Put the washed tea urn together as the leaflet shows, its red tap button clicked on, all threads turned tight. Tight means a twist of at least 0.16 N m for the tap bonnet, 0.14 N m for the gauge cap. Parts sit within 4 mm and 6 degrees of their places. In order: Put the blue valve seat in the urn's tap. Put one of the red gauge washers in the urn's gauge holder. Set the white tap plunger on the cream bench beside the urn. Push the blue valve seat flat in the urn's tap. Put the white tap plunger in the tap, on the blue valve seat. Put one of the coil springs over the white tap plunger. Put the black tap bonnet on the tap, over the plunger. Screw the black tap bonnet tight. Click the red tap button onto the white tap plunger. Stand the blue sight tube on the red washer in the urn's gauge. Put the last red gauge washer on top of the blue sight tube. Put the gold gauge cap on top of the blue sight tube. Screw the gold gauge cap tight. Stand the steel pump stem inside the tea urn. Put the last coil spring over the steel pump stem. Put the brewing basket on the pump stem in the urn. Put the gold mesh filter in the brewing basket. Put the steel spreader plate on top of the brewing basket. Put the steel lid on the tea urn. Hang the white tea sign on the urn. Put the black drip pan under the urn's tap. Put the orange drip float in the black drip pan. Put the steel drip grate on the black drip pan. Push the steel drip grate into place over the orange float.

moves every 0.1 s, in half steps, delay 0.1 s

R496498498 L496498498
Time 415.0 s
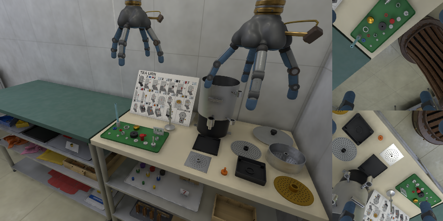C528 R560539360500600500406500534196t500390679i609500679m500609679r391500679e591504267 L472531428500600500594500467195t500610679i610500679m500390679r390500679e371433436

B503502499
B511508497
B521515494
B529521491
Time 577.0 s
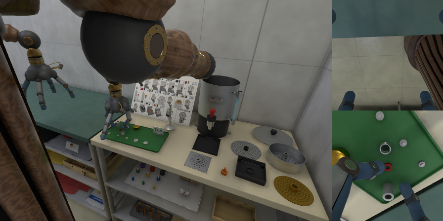C528 R440627444500600500405500532040t500480679i645500658m500539683r354500657e538536413 L349590451500600501594500533195t500610679i610500679m500390679r390500679e272476395

Rm500483496
Rt500481494m500509489
Rt500484488m500508483
Rt500489484m500505484
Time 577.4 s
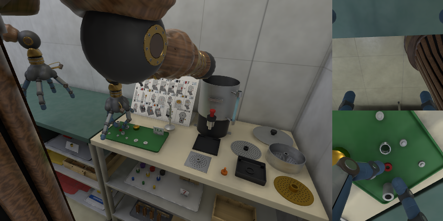C528 R440627444500600500405500532036t500472677i645500658m500527675r354500657e538536413 L349590451500600501594500533195t500610679i610500679m500390679r390500679e272476395

Rt500500489m500501491
Rt500507495m500494497
Rm500494500
Rt500505500m500495500
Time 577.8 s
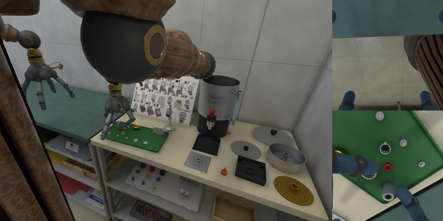C528 R440627444500600500405500532039t500470663i645500658m500529663r354500657e538536413 L349590451500600501594500533195t500610679i610500679m500390679r390500679e272476395

Rt500505500m500495500
Rt500506500m500495500
Rt500504498m500495497r501500501
Rt500512492i495500504m500483488r503500503
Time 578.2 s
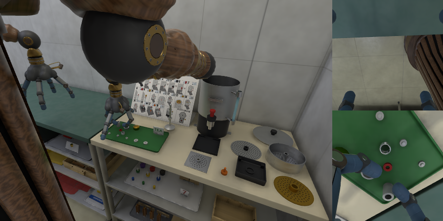C528 R440627444500600500405500532026t500477663i645500658m500522663r354500657e538536413 L349590451500600501594500533195t500610679i610500679m500390679r390500679e272476395

Rt500503498i500499500m500495497r501500500
Rt500508495i495500504m500489493r503500502
Rt500495505i503500498m500508507r498500498
Rt500496504m500508506
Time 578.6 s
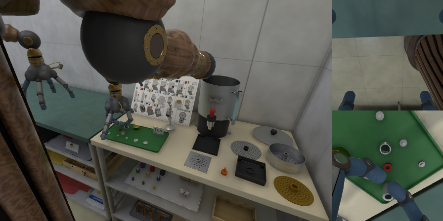C528 R440627444500600500405500532008t500484658i643500660m500512656r357500660e538536413 L349590451500600501594500533195t500610679i610500679m500390679r390500679e272476395

hold
hold
hold
hold
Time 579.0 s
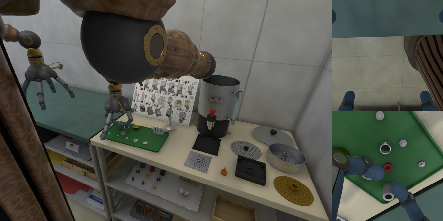C528 R440627444500600500405500532022t500479663i645500658m500521663r354500657e538536413 L349590451500600501594500533195t500610679i610500679m500390679r390500679e272476395

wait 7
R502508496
R502526494
R502536496
R502538496e493520497
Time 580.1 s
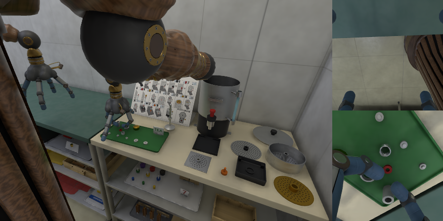C528 R441631443500600500405500532022t500479663i645500658m500521663r354500657e538539413 L349590451500600501594500533195t500610679i610500679m500390679r390500679e272476395

R500528496e496510498
hold
R501500498
hold
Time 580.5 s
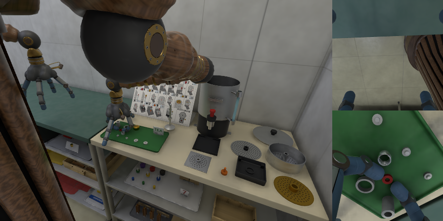C528 R440636443500600500405500532022t500479663i645500658m500521663r354500657e537540412 L349590451500600501594500533195t500610679i610500679m500390679r390500679e272476395

hold
Rt500505500m500495500
hold
Rt500505500m500495500
Rt500505500m500495500
Rt500505500m500495500
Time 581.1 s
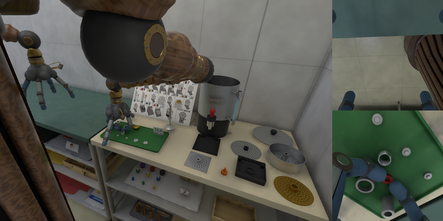C528 R440636443500600500405500532013t500484663i645500658m500516663r354500657e537540412 L349590451500600501594500533195t500610679i610500679m500390679r390500679e272476395

Rt500500499m500499499
Rt500501498i499500501m500496497r503500503
Rt500502497i495500504m500495495r507500506
Rt500503498i492500507
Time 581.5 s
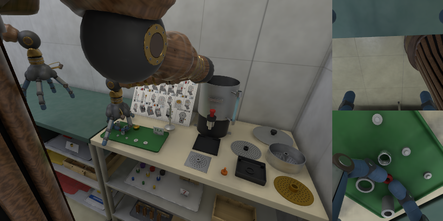C528 R440636443500600500405500532011t500485662i645500659m500515663r355500658e537540412 L349590451500600501594500533195t500610679i610500679m500390679r390500679e272476395

Ri491500507m500495497r508500506
Ri492500506m500496498r508500506
Ri494500505r508500506
Ri493500504r508500505
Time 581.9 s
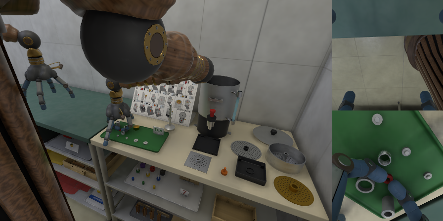C528 R440636443500600500405500532010t500485662i635500667m500515662r365500666e537540412 L349590451500600501594500533195t500610679i610500679m500390679r390500679e272476395

R501490498i494500504r508500505
R501470498
R513450495502504501500i495500503r507500504
R535434485503510499500
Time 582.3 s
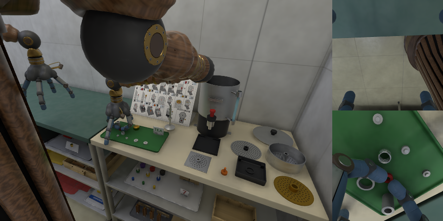C528 R441632443500600500405500532010t500486662i628500671m500515662r373500672e539538412 L349590451500600501594500533195t500610679i610500679m500390679r390500679e272476395

R556432472502518496500e548458484
R571436467502524494500
R579440464505526493500i498500501r502500501
R584442462505526493500
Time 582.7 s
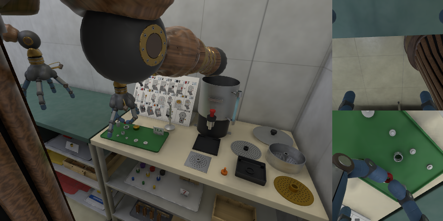C528 R454617438503600503411501546010t500486662i625500673m500515662r377500674e553529406 L349590451500600501594500533195t500610679i610500679m500390679r390500679e272476395

R586444463502528494500e565464454
R585446465502528496500e565460450
R583446464502528496500i498500501
R585446465503528497500
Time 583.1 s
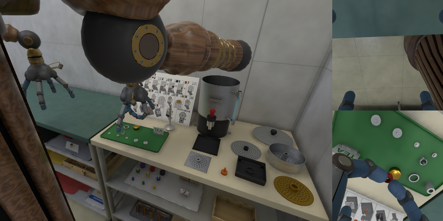C528 R472605430507600505423502563010t500486662i623500674m500514662r379500675e568522393 L349590451500600501594500533195t500610679i610500679m500390679r390500679e272476395

R587446465503528497500
R587448464502528496500e559464428
R589448466503528497500e556462422
R588450468503526499500e552464416
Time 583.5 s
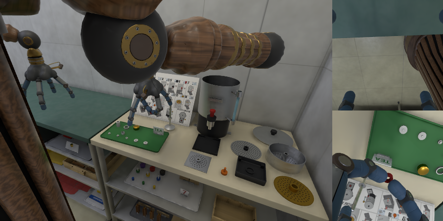C528 R492593423510599507438501579010t500486662i622500674m500514662r379500675e583514375 L349590451500600501594500533195t500610679i610500679m500390679r390500679e272476395

R589452471503526499500e549464410
R590450473503526499500
R593450477503524499500
R593452477502522501500
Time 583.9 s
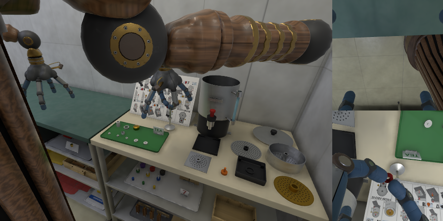C528 R511582417511599508455498589010t500486662i622500674m500514662r379500675e593507353 L349590451500600501594500533195t500610679i610500679m500390679r390500679e272476395

R593454481502520501500
R595456486502518501500e522472403
R596456489502516501500
R596458494501514503500
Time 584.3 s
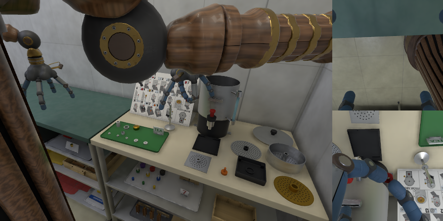C528 R532572413511599508469496595010t500486662i622500674m500514662r379500675e598502331 L349590451500600501594500533195t500610679i610500679m500390679r390500679e272476395

R598460501500512504500
R599460508498510504500
R598462510498506504500e500486461
R597464511498504504500e499484467
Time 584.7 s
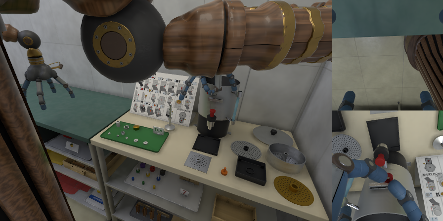C528 R554562414507600506477495597009t500486662i622500674m500514662r379500675e599500317 L349590451500600501594500533195t500610679i610500679m500390679r390500679e272476395

R598464514498504506500e499492482
R599468519497502507500e500496496
R588480518499500508500e500498500
R572498516498502506500
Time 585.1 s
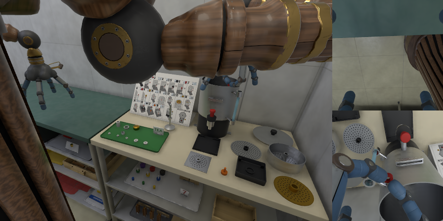C528 R576555418501600504479496598009t500486662i622500674m500514662r379500675e598499314 L349590451500600501594500533195t500610679i610500679m500390679r390500679e272477395

R548514510499502502500
R522530505500500500500
R504528500
R498514499
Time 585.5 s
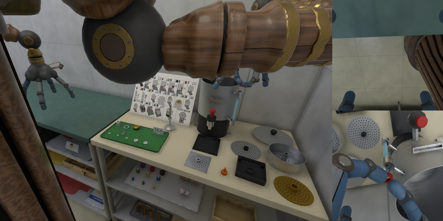C528 R585560420498600503479496598009t500486662i622500674m500514662r379500675e599503315 L349590451500600501594500533195t500610679i610500679m500390679r390500679e272476395

hold
hold
hold
hold
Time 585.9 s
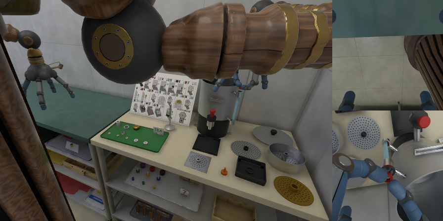C528 R585561420498600503479496598009t500486662i622500674m500514662r379500675e599503315 L349590451500600501594500533195t500610679i610500679m500390679r390500679e272476395

R497506497
R497514497
R497516497
R499514497501500498500
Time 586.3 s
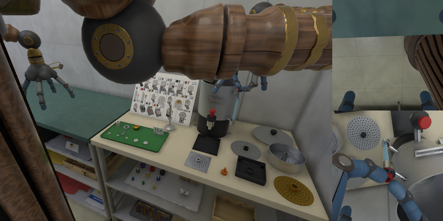C528 R584563420498600503479496598009t500486662i622500674m500514662r379500675e599505315 L349590451500600501594500533195t500610679i610500679m500390679r390500679e272476395

R499508497
hold
hold
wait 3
R497500497
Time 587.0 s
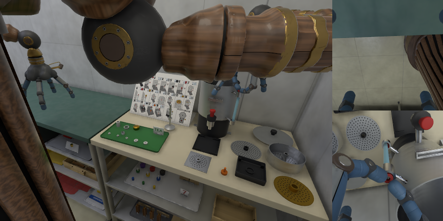C528 R585564420499600503479496598010t500486662i622500674m500514662r379500675e599505315 L349590451500600501594500533195t500610679i610500679m500390679r390500679e272476395

hold
hold
hold
R500500500
hold
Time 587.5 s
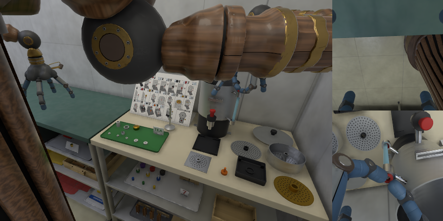C528 R584564420499600503479496598010t500486662i622500674m500515662r379500675e599505315 L349590451500600501594500533195t500610679i610500679m500390679r390500679e272476395

hold
hold
R500502500
R500504500
hold
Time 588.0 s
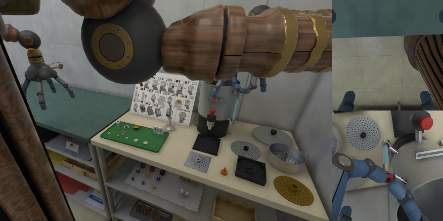C528 R584565420499600503479497598010t500486662i622500674m500515662r379500675e599505315 L349590451500600501594500533195t500610679i610500679m500390679r390500679e272476395

hold
R502500501
R502498501
hold
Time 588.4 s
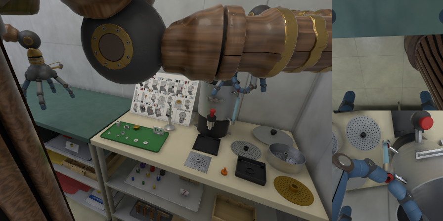C528 R585564420499600503479497598010t500485662i622500674m500514662r379500675e599505315 L349590451500600501594500533195t500610679i610500679m500390679r390500679e272477395

R501500498
hold
R499502497
Re500494500
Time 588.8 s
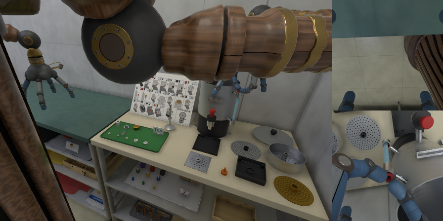C528 R585564420499600503479496598010t500485662i622500674m500514662r379500675e599505315 L349590451500600501594500533195t500610679i610500679m500390679r390500679e272476395

hold
hold
Rm500497498
Rt500501500m500499500
Rt500499500m500501500
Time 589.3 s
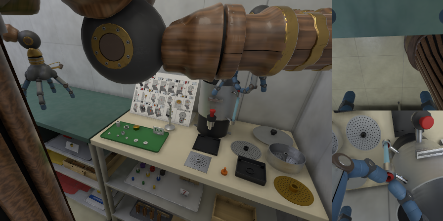C528 R585565420499600503479496598010t500486662i622500674m500515662r379500675e599504315 L349590451500600501594500533195t500610679i610500679m500390679r390500679e272476395

Rt500498500m500502500
Rt500497500m500503500
Rt500496500m500504500
Rt500494501i504500498m500507501r496500498
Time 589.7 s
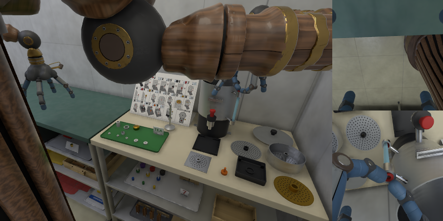C528 R585565420499600504479496598011t500484661i622500674m500515661r379500675e599504315 L349590451500600501594500533195t500610679i610500679m500390679r390500679e272476395

Rt500494502i514500491m500508502r486500491
Ri516500489m500509502r484500490
Ri516500489m500508503r484500489
Ri512500491r488500491
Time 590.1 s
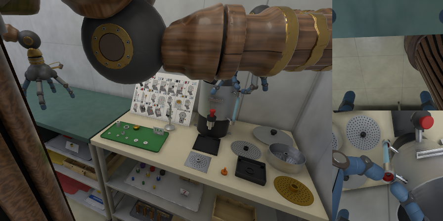C528 R585565420499600504479496598023t500479662i635500666m500522662r366500667e599504315 L349590451500600501594500533195t500610679i610500679m500390679r390500679e272476395

Rt500499501i509500493m500502501r490500492
Rt500503498i501500499m500494497r498500498
Rt500508495i494500504m500488493r507500505
Rt500511493i492500506m500484490r508500506
